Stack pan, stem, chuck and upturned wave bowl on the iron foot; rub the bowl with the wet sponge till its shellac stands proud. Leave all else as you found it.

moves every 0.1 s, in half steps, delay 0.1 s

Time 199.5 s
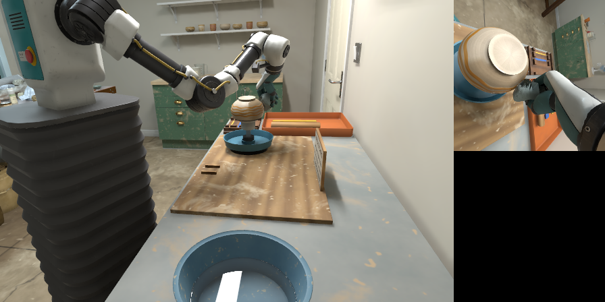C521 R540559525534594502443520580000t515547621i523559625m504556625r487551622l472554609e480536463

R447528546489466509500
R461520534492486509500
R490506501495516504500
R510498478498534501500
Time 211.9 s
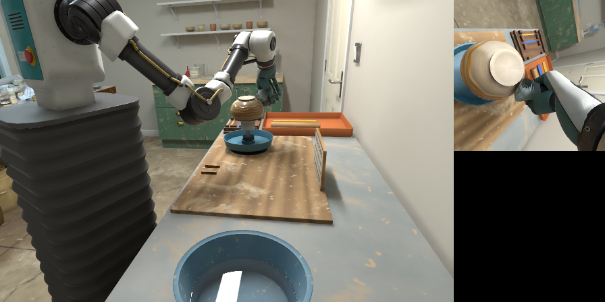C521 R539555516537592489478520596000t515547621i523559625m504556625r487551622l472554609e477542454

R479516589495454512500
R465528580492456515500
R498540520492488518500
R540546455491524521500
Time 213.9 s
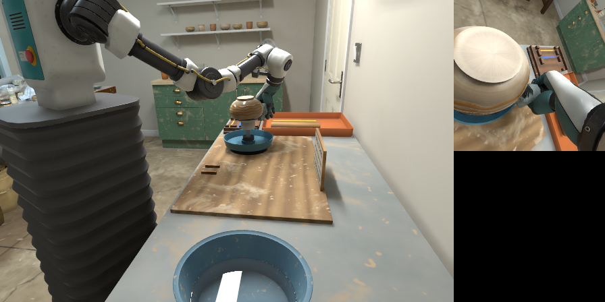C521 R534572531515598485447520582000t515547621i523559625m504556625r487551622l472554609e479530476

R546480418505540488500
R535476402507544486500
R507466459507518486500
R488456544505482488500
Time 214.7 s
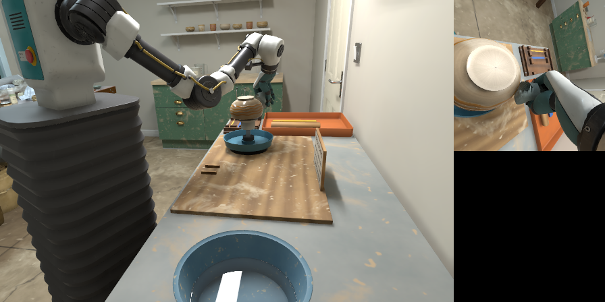C521 R534559532531595496449520584000t515547621i523559625m504556625r487551622l472554609e477536470

R489496499502494499500
R496498498
hold
hold
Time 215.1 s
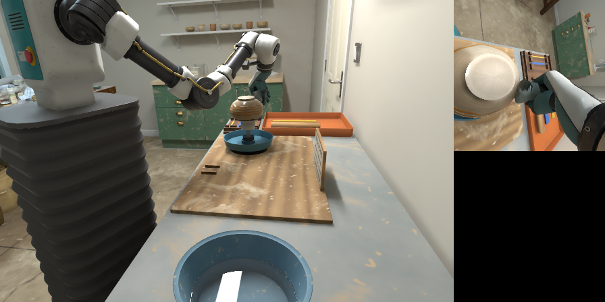C521 R532559533532595498446520582000t515547621i523559625m504556625r487551622l472554609e475537471

hold
hold
hold
R520486456502532496500
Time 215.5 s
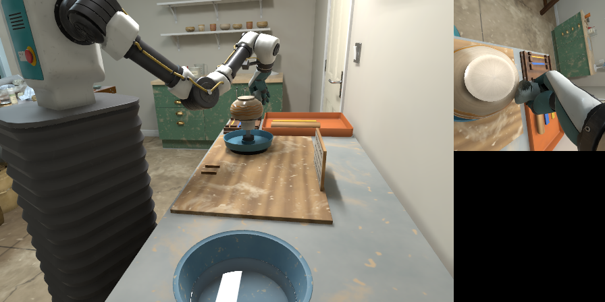C521 R532559533532595498446520582000t515547621i523559625m504556625r487551622l472554609e475537472

R541476415503566492500
R527478390504580489500
R502484398503574492500
R493484458500540494500
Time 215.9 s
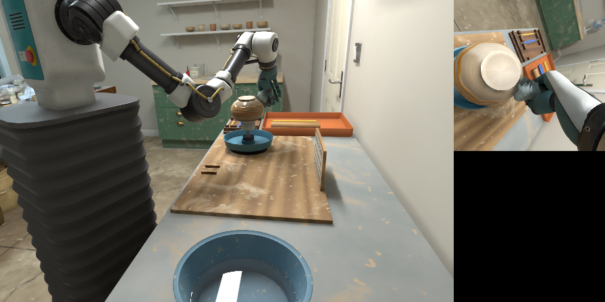C521 R538555515533593485488520597000t515547621i523559625m504556625r487551622l472554609e477542456

R494482524499506496500
R487490559499488498500
R482500550501490502500
R493504492501522504500
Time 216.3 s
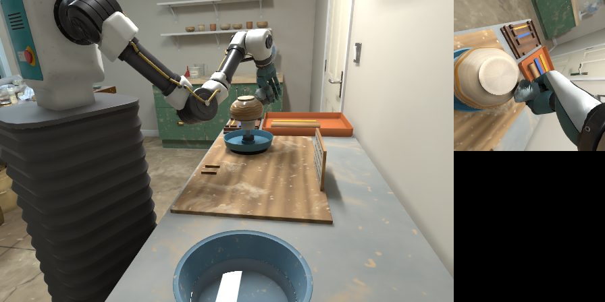C521 R536553519534593484494519598000t515547621i523559625m504556625r487551622l472554609e474544457

R504502431501558504500
R492504402502572506500
R480506415504560505500
R498504476502520506500
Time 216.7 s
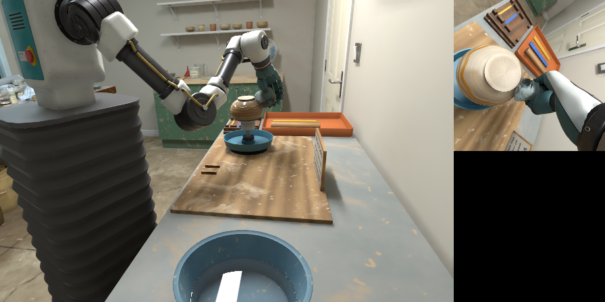C521 R535555506522594475531518593000t515547621i523559625m504556625r487551622l472554609e474546449

R522500541501478504500
R518498579500458503500
R500498579499460498500
R490492522499492496500
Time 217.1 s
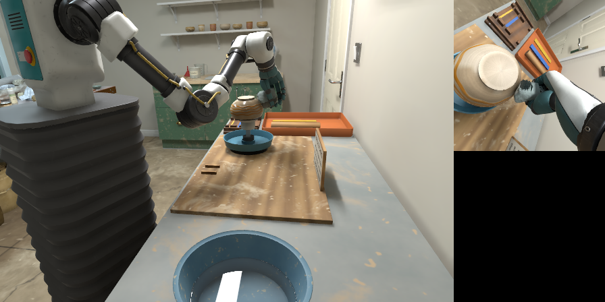C521 R538556513522595478517518597000t515547621i523559625m504556625r487551622l472554609e475544452

R488488452499528493500
R475488419501548492500
R464490431499544493500
R487490485499510496500
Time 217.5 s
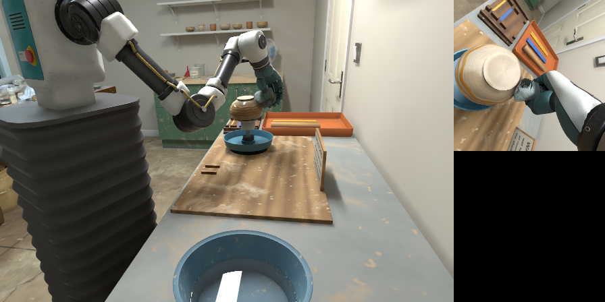C521 R534554505522594474536517592000t515547621i523559625m504556625r487551622l472554609e473547449

R517490541499476498500
R521498574500458503500
R509508572501460504500
R503510513502492506500
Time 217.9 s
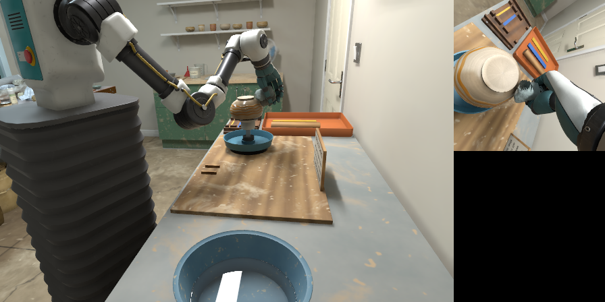C521 R537554513526594477521517596000t515547621i523559625m504556625r487551622l472554609e473546453

R503510448502528509500
R489518410505548512500
R477530415506544516500
R505538475507510520500
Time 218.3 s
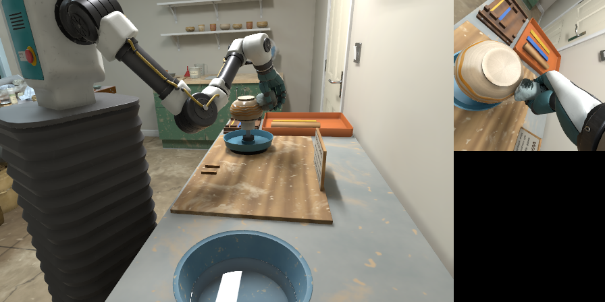C521 R535559501512596476540517590000t515547621i523559625m504556625r487551622l472554609e475546438

R539542540508476522500
R534542586507460520500
R507540591506462519500
R490532525506492516500
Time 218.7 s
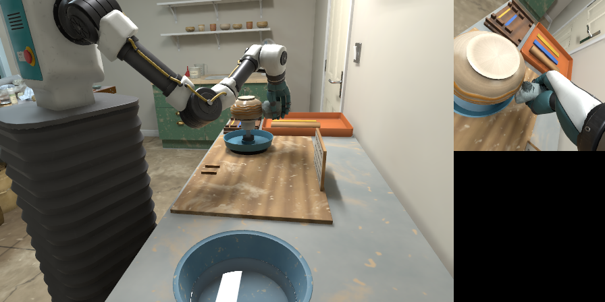C521 R540568511501598482521518596000t515547621i523559625m504556625r487551622l472554609e478542447

R483524443505528512500
R465516404504546507500
R451510418504542505500
R483506483503510503500
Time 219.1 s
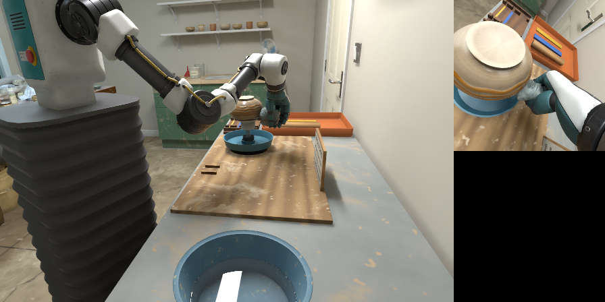C521 R535573501490598486537517591000t515547621i523559625m504556625r487551622l472554609e477543436

R526502549501476502500
R534496592500458500500
R516492592499460498500
R498492523499492498500
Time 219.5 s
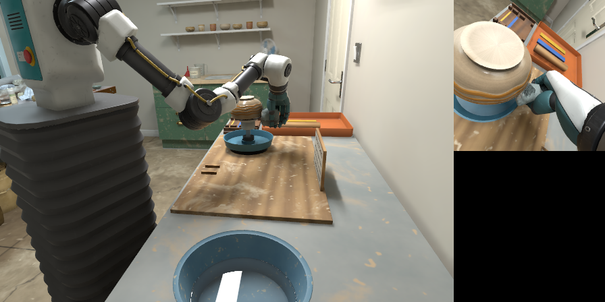C521 R538574510491598485522516596000t515547621i523559625m504556625r487551622l472554609e478543444

R487492445500528497500
R468488404499548493500
R457484419499542493500
R493482482498510491500
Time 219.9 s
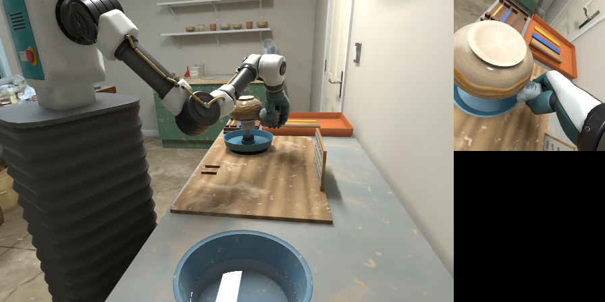C521 R533572498491599486544516589000t515547621i523559625m504556625r487551622l472554609e476543428

R536478548497476490500
R541472594495458488500
R519466597494460487500
R498460525494492487500
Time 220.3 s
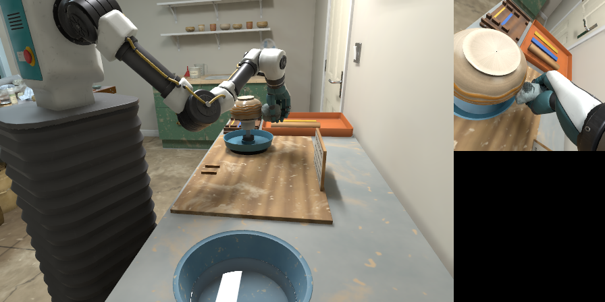C521 R540567512502599483525516596000t515547621i523559625m504556625r487551622l472554609e477543449

R484458445495526485500
R463460411497542484500
R448466424495542485500
R456480458495530491500
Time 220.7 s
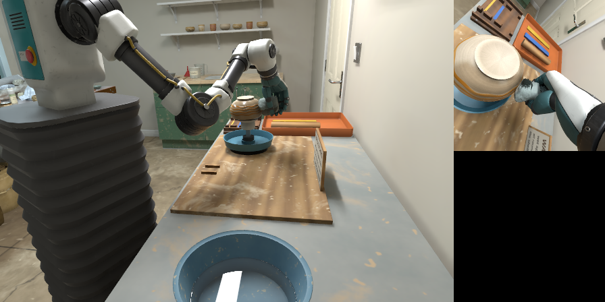C521 R536561500508598479545515588000t515547621i523559625m504556625r487551622l472554609e476544438

R478492490497514497500
R491500505498504501500
R498500504498502501500
R498498501
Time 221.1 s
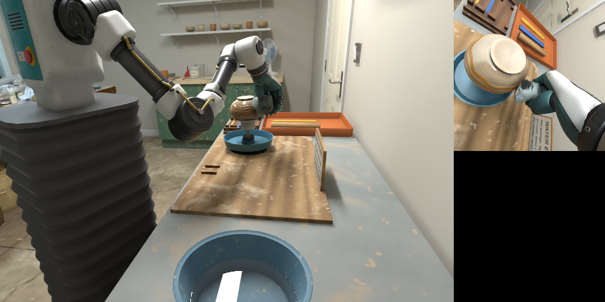C521 R531560497508597477554515583000t515547621i523559625m504556625r487551622l472554609e473547433

hold
hold
hold
hold
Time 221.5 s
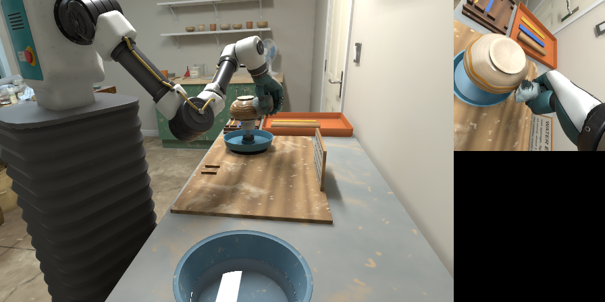C521 R531559497507597477554516583000t515547621i523559625m504556625r487551622l472554609e473547433

hold
hold
R498498504
hold
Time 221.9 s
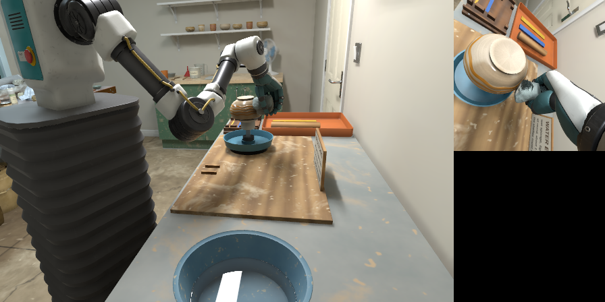C521 R531560497507597477554516583000t515547621i523559625m504556625r487551622l472554609e473547433

hold
hold
R522482544495468494500
R542468585491436489500
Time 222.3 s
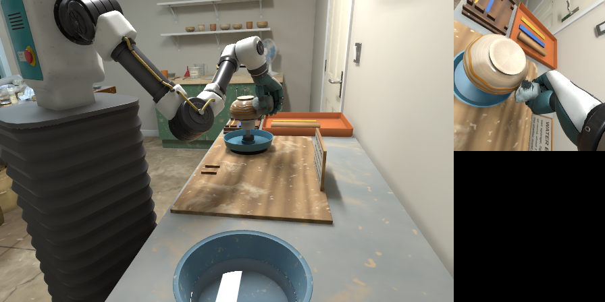C521 R532560498508597476552516584000t515547621i523559625m504556625r487551622l472554609e473547434

R526472604492432488500
R499484588495446488500
R487488525497484490500
R488486458499522490500
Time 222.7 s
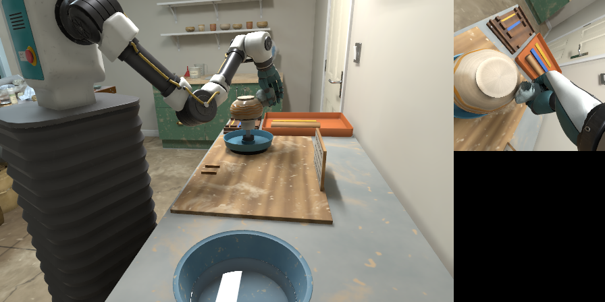C521 R537555516526594479515518597000t515547621i523559625m504556625r487551622l472554609e473545457

R479492426500542494500
R472498434502540499500
R495498488500506503500
R522496541498472504500
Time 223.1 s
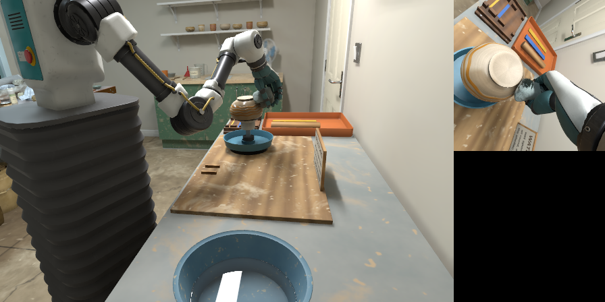C521 R533554503523594473539517591000t515547621i522559625m504556625r487551622l472554609e471548447

R522502578500454506500
R507510576500456506500
R502508517501488504500
R501502452503524503500
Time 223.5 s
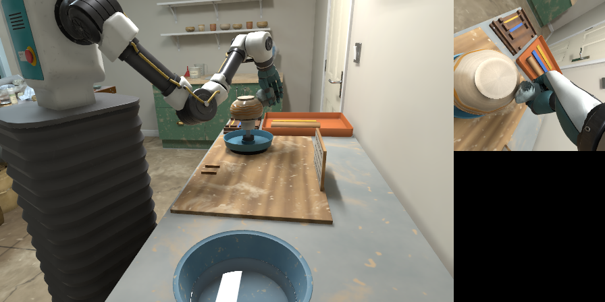C521 R538556517525595479513519597000t515547621i523559625m504556625r487551622l472554609e474544457

R487498417501544502500
R472496427500540497500
R488490486499508496500
R510484549498472494500
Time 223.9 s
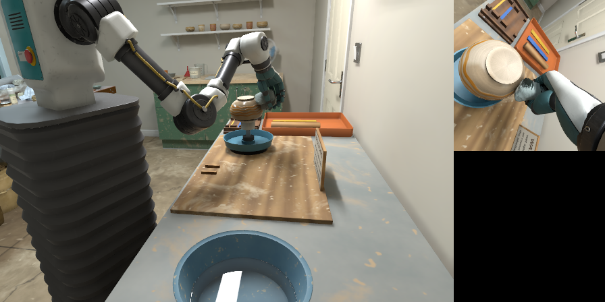C521 R535556503519595474535518592000t515547621i523559625m504556625r487551622l472554609e474546445

R509486584498454494500
R494494579499456493500
R492496518499488496500
R496492456500524497500
